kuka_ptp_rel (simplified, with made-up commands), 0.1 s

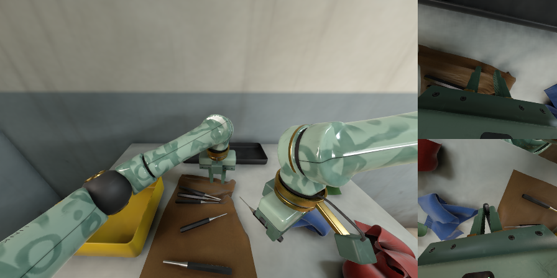R joints 137 41 -108 135 136 -91 85, 376 -142 921, 0 0 -100, -50 87 0, 12. L joints 89 0 -65 73 112 -133 -72, 576 -30 859, 6 -3 -100, -9 -100 2, 28. Torso joints 189. Base. Head 0 32. Camera 226 0 1243, 85 0 -52, 0 -100 0

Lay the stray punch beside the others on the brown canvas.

R: GRIP(2.4)
